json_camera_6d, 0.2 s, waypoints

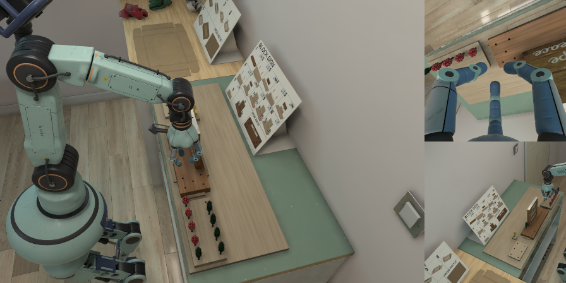R -90 54 1061, -2 70 71, 61 -56 56, 31, tips 0 -23 147, 20 12 146, -20 12 147. Base. Camera 1033, 2 -67 -74
{"arm": {"position": [-0.090, 0.054, 1.061], "rotation": [-0.794, -0.442, 0.417, 0.607, -0.559, 0.565], "gripper": 0.031, "thumb": [0.000, -0.023, 0.147], "index": [0.020, 0.012, 0.146], "middle": [-0.020, 0.012, 0.147]}, "base": [0.000, 0.000, 0.000]}

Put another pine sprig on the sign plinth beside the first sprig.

{"arm": {"position": [-0.055, 0.104, 1.038], "rotation": [-0.807, -0.442, 0.392, 0.591, -0.586, 0.555], "gripper": 0.031, "thumb": [0.000, -0.023, 0.147], "index": [0.021, 0.012, 0.146], "middle": [-0.020, 0.011, 0.147]}, "base": [0.000, 0.000, 0.000]}
